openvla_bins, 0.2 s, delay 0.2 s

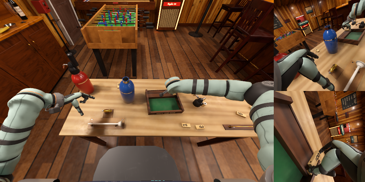R 243 -9 657, 42 53 74, -6 -80 60, 31, tips 13 8 104, 13 66 105, 5 38 53. L -257 75 478, 40 64 65, -29 76 -57, 61, tips 13 11 103, 13 -89 104, 5 -37 62. Base. Head 0 46. Camera 581, 0 -60 -80

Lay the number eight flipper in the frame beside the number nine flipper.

128 131 132 128 129 129 50 128 128 128 128 128 128 128 128 128 128 128 128 128 128 128 191 128 128 128 128 128 128 128 128 128 128 128 128 128 128
